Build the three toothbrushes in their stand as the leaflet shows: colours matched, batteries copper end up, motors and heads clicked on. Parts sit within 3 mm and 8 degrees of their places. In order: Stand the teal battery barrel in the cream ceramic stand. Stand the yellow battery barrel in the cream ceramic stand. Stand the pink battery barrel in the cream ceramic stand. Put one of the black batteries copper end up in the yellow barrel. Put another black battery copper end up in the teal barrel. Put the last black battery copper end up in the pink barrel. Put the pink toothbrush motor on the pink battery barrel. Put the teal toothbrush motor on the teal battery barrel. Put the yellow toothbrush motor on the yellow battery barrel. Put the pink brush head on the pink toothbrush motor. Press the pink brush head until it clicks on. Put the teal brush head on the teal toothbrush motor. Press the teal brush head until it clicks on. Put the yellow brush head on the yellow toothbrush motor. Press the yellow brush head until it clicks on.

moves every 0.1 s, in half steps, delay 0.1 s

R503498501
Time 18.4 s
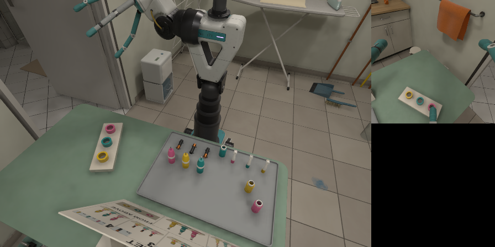C546 R434563405421548461477536590175t500404700i583548700m417548700e432502494

B499504499
B496513497
B493526493
B490538490
B487549488
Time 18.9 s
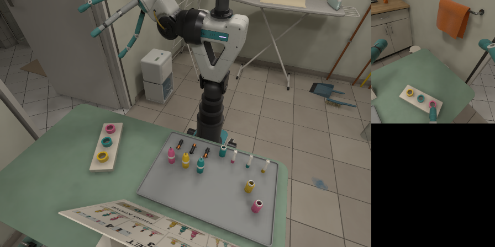C546 R441563406421548462479537591175t500404700i583548700m417548700e444501493

B484556486
B483560484
R504496502 B483560484
B484558485
B485553486
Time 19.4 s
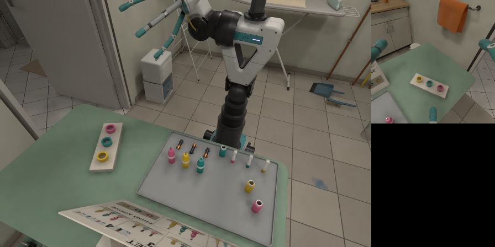C546 R473562405419548467484536592175t500404700i583548700m417548700e477502493

B487546488
B490536490
B493525493
B496513497
hold
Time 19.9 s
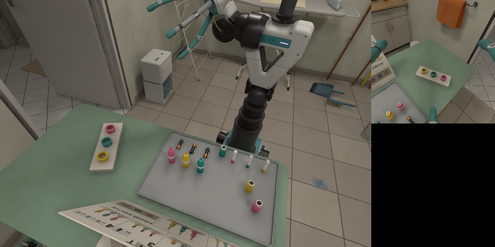C546 R489562404418548470487536592175t500404700i583548700m417548700e494503494

hold
hold
hold
hold
hold
